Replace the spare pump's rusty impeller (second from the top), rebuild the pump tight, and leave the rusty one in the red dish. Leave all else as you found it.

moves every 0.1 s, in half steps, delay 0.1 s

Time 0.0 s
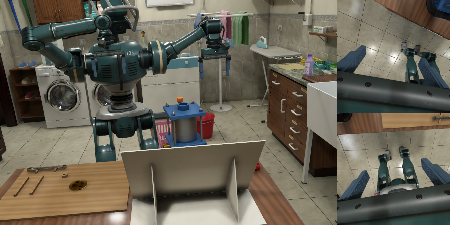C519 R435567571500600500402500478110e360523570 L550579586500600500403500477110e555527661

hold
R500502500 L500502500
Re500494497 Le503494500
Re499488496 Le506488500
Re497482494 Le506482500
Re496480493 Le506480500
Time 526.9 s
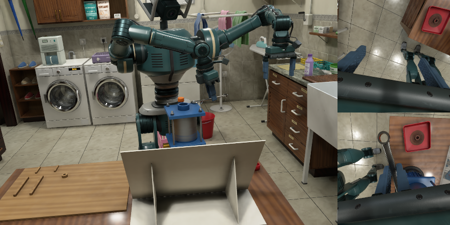C519 R542595550522597509532501405013e459521545 L614579565500600500402500478110e623518639

R501498496499496499500
R500500500499494499500
R499500504499494499500
R498500507500492500500
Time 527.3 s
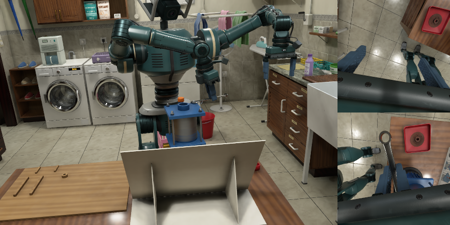C519 R542595551522597509537500407012e458521545 L614579565500600500402499478110e623518639

R507500513
R515498516
R515486516
R511470512500500500500
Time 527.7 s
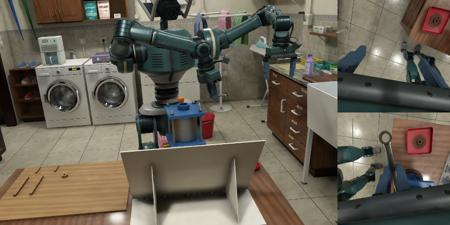C519 R544595553522597510540500408012e460521545 L614579565499600500402499478110e623518639

R505452509
R497442506
R475458500
R449482496500502500500
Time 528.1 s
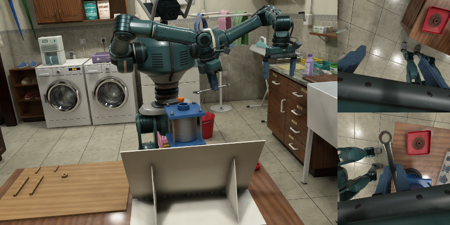C519 R544584555522597509540500408012e460517547 L614579565499600500402499478110e623518639

R422494494500504500500
R405496491500506500500
R394496491500506500500
R390496492
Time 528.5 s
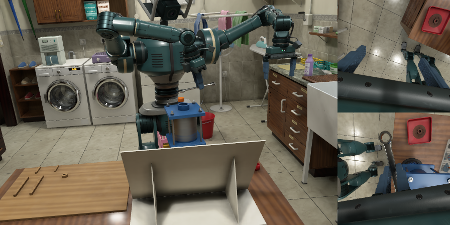C519 R527583554523597509537500407012e444513546 L614579565499600500402499478110e623518639

R390496492500504503500
R390498492500506503500
R390498492500506503500
R390496492500506500500e389516540
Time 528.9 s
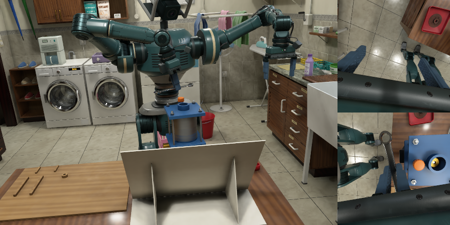C519 R503582552523597508533500406012e420513549 L614579565499600500402499478110e623518639

R388496491500506500500e390520550
R391498491500504503500
R391498491500504503500
R388502491500506503500
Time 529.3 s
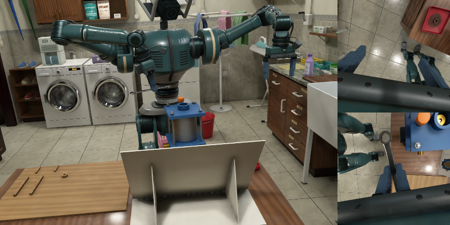C519 R479581551524597507529500404012e396518559 L614579565499600500402499478110e623518639

R388510491500506503500
R390522492500506503500
R394536491501506501500
R400546491501506501500
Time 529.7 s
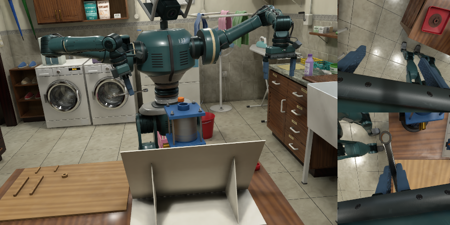C519 R456585549524597506525500403012e376532575 L614579565499600500402499478110e623518639

R405556491499506501500
R407564493499506501500
R407566493500506503500
R408566491500506503500e486560572
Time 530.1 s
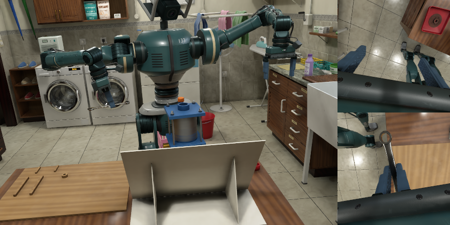C519 R436597548525597505521500402012e366549592 L614579565499600500402499478110e623518639

R410566493500506503500
R412564493501506501500
R411564494501506501500
R410566493499506501500
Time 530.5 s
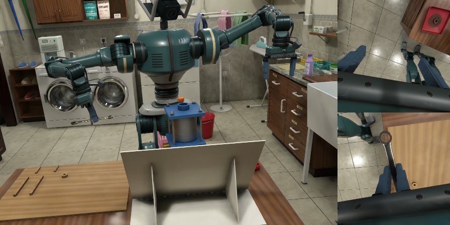C519 R417611547524597505517501401012e364560607 L614579565499600500402499478110e623518639

R410564493499506501500
R411564494
R411566491500504500500
R414564491500506500500e497482503
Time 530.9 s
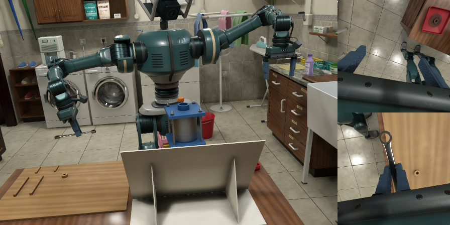C519 R397626546524597504513500401012e364564615 L614579565499600500402499478110e623518639

R415562493499506501500e496470490
R415562493499506501500e496468479
R412566493500506500500e496464462
R417566491500506500500e500468448
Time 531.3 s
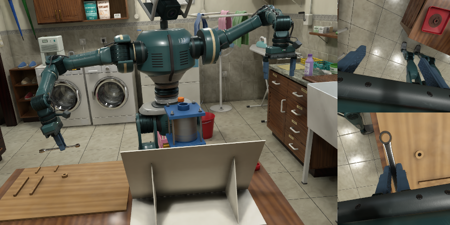C519 R378640545525597502509500400012e363558613 L614579565500600500402499478110e623518639

R428568492500506500500e504478438
R444568493499506501500e507490435
R466560497499504504500e509498446
R490544498500502506500
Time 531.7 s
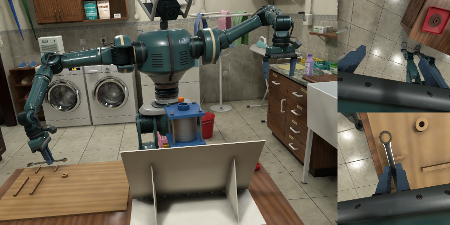C519 R363655544524597501505500400012e364553600 L614579565500600500402500478110e623518639

R500528500500502506500
R500518500500500506500
R501510501
hold
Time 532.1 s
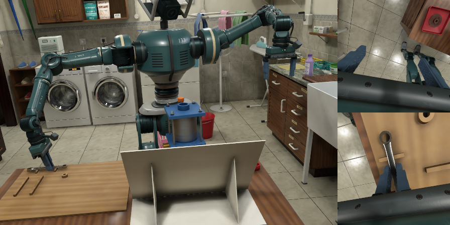C519 R362660543520598501504500400012e365554594 L614579565499600500402499478110e623518639

R500504500500500500500
hold
hold
R500500500
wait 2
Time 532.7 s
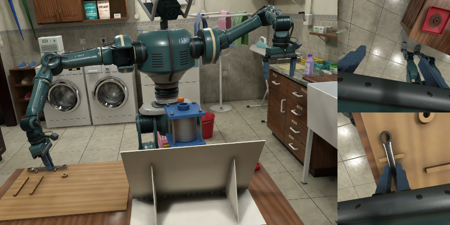C519 R362660543520598501504500400012e365554595 L614579565499600500402499478110e623518639

hold
R499502499500500503540
R499502499498500507540
R497494500498500510540
R496484501501500510540
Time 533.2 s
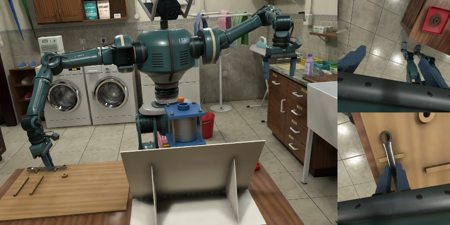C519 R362660543517599500505500400012e365554595 L614579565499600500402499478110e623518639

R497468500501500510540
R499454501498500510540
R500446503498500510540
R503442506500500508540
